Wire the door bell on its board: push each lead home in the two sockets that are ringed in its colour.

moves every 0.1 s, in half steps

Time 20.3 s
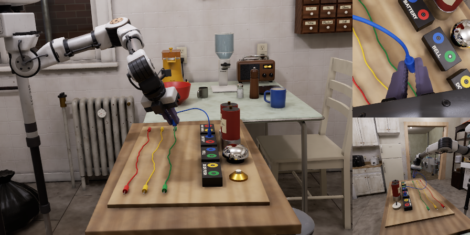C515 R495588551539581544589479459013e447516608

R559512557548536493500e499492484
R575524530545540492500e503502465
R579532503541542490500e505514453
R577538490537544490500e506522455
R574548485531538492500
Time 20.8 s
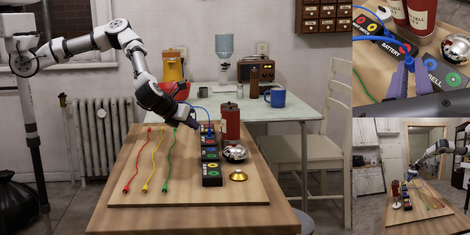C515 R513595556562558552567495426013e447517600

R571554487524532494500
R554554491514520496500
R539542494
R518524495
hold
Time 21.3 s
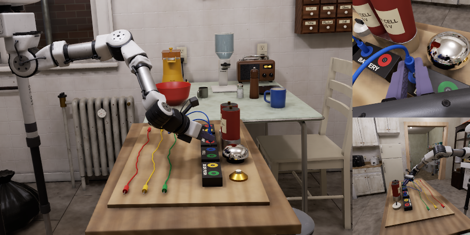C515 R524605554570552549558500418013e449527595

hold
R500500500
hold
hold
hold
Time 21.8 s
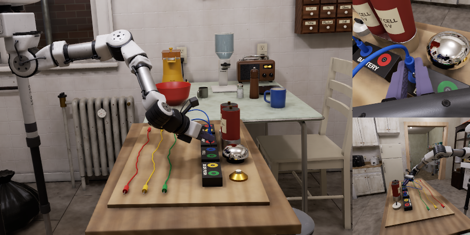C515 R524605554570552549558500418013e449527595

hold
hold
hold
hold
hold
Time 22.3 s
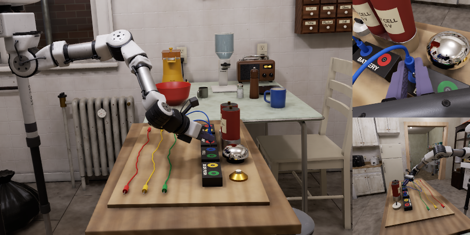C515 R524605554569552549558500418013e449527595

R502504499
R504510499
R502516499
R500518500
R500520500
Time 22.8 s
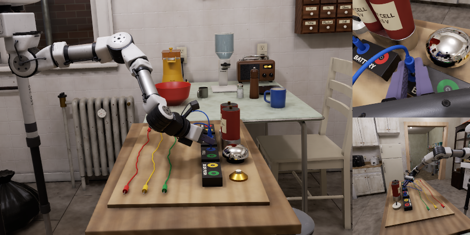C515 R524608554569552549558500419013e449529594

R500522500
R500526500e503528501
R502530499e502530503
R502530499e502532503
R502532499e501530509
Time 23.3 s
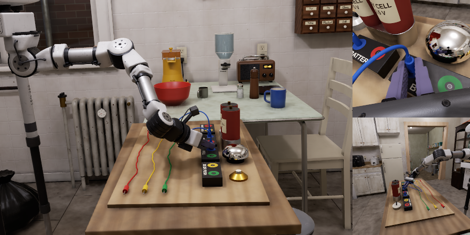C515 R524612554570551550558500419013e449534594

R502526499
hold
hold
R502512499
R502500499496502505521
R502496499
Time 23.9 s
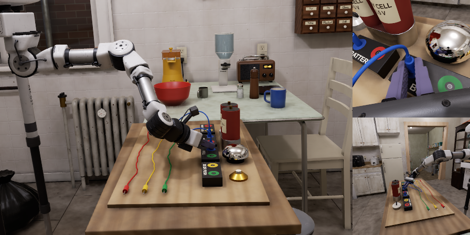C515 R524612554570551550558500419013e449536595

hold
hold
hold
hold
R497498499
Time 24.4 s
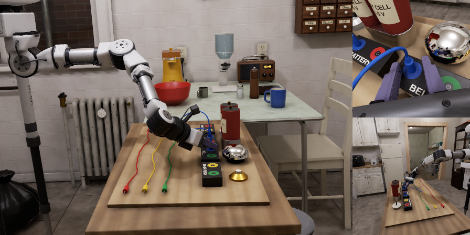C515 R524611554570553549558500418034e449535596

R485490491
R470478479501500502500
R458464468502504503500
R451452465505508508500e497460495
R448436465509518518500e494440502
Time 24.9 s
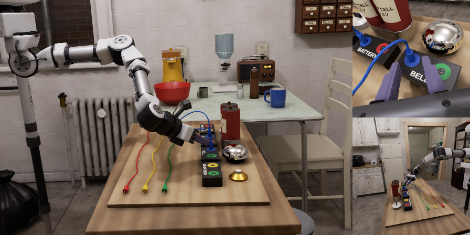C515 R516604549569554548555503417034e449530596

R452424467515526526500e490428511
R460412476519534533500e486422526
R468410492520538537500
R474424529521540539500e484446578
R478444565522540541500e484474611
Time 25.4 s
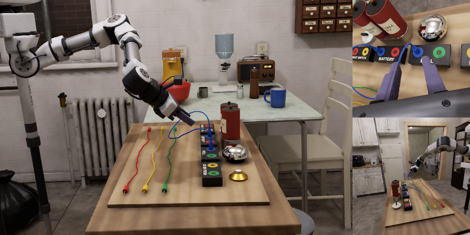C515 R506584545565566537524528407034e446512605

R484472592522542541500e480494623
R486492603522542541500e472496618
R488502606524542540500e469508613
R488504606524542540500e466508601
R488508606522542541500e462498587
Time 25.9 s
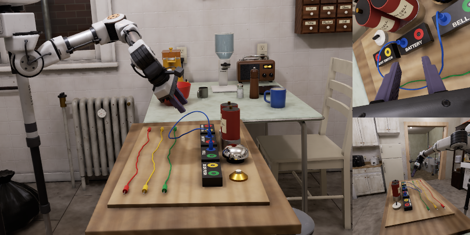C515 R502580570551581529477546414034e439512635

R488506606523542542500
R487504604522542541500
R488504606522542541500
R488508606522542541500e468516557
R487510604524542540500e471520550
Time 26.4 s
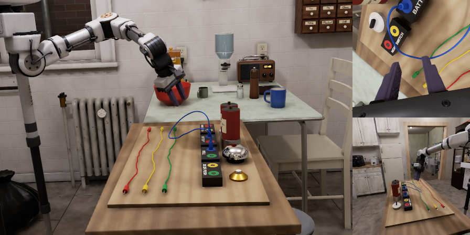C515 R499581598532590530433544441034e429511652

R483518602524542540500e475514538
R483526602525542541500e479502526
R483532597523542542500e483502521
R481540596522542541500e488508518
R483552590521542539500e493514514
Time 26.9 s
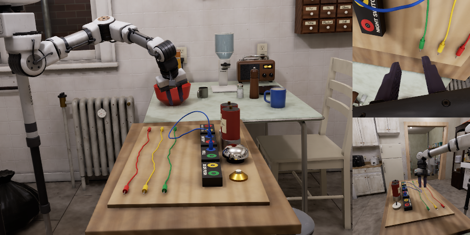C515 R495589623512591540405522478034e424514659

R483564583522540538500
R487576564518532531500
R491582542511522521500
R497570521505512511500
R498554508e509524496
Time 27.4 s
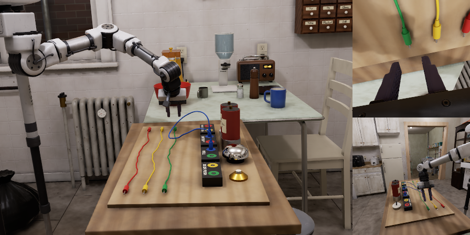C515 R492607638502587550400500504034e425522661

R500530500
hold
hold
hold
R502512499500500500493
R503528498
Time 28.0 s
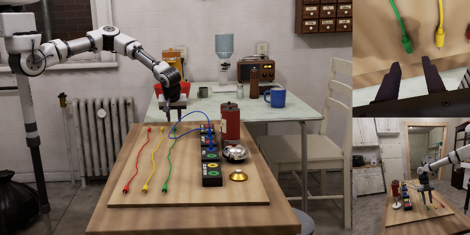C515 R492611638502587550400500504034e426524660

R503540498
R502540499500498500500
R502532499
R500524500
R500514500
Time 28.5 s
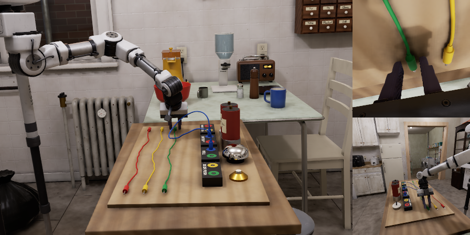C515 R493620637501587550400500504027e428530659

hold
hold
R500498500500500500473
hold
R500500500
hold
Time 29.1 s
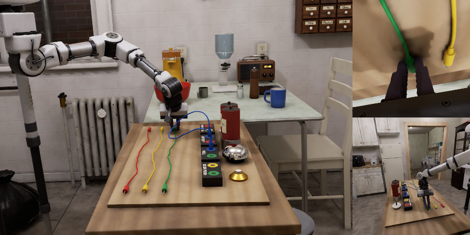C515 R493621637502586550400500504013e428530659

hold
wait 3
R496482501
R492458498499502498500e488466508
R488432496494508494500
R483416489486512490500
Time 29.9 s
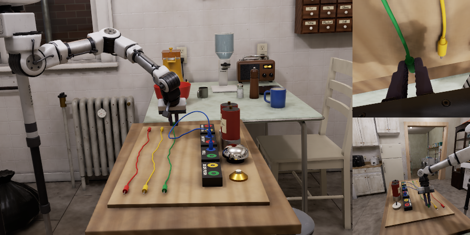C515 R491613637504587549400502506012e425525661

R481412464475520483500
R484418436464526478500e430458550
R489442409457528475500e439484545
R495464393451524477500e453516541
R499480381448518479500e472542530
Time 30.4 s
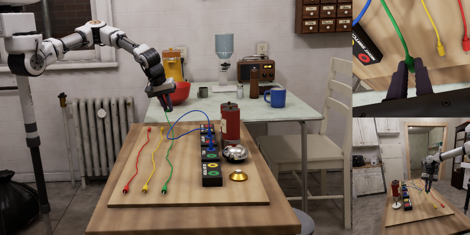C515 R488596620528594517405524522012e410518673

R503482376445510481500e481558526
R502482372442502485500e494566516
R505482372441494486500e501568509
R508482373443486490500
R509484375445480493500
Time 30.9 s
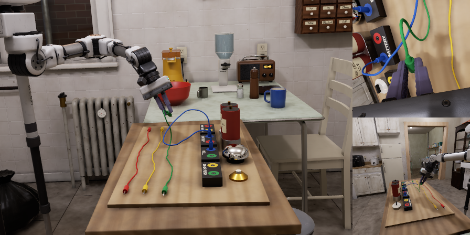C515 R489591588542587472410544504012e409533676

R509484379446474495500
R509486386450468497500e534572471
R509486394456464498500
R509488401458460499500
R510490405461456499500
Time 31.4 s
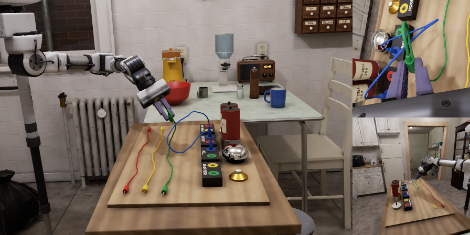C515 R491587559555569453417540461012e418553668

R516492411462454501500
R527498418465454501500
R541506428465452501500
R558516450467450500500e527574413
R571524473469448501500e518564421
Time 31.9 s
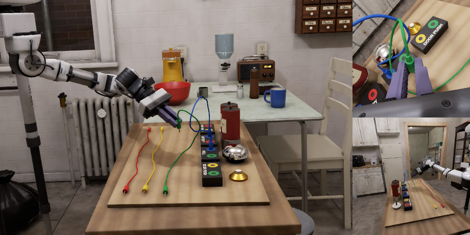C515 R499588540572556460441520421012e428574647

R578532492471448500500e509558427
R580540502474450500500e504554430
R577550505478458500500e502544441
R572554503486470500500e503530450
R556550502493484500500e502518467
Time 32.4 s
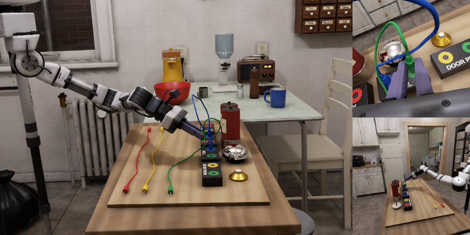C515 R518599539584551479476501403012e430586630

R540538503e501508483
R521522503e501502494
hold
R501500502500500500500
hold
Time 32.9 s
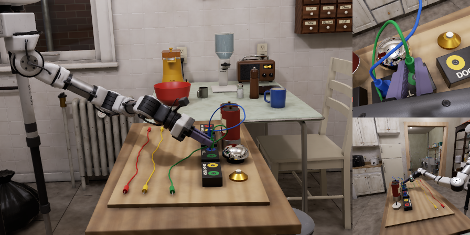C515 R523604539584550481478500402012e430587628

hold
hold
hold
hold
hold
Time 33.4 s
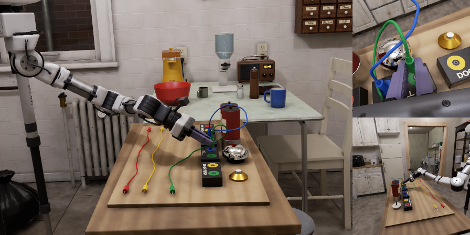C515 R524604539584550481478500402012e430587628

hold
hold
R500508500
R500516500
R500520500
R500518500
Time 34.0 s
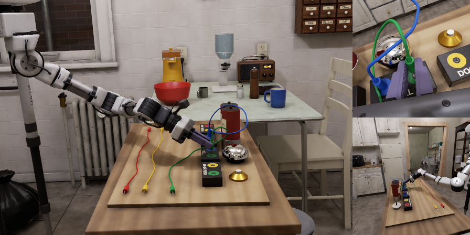C515 R523606539584551481478500402012e429588628

R500520500
R500522500
R500530500
R500532500
R500532500
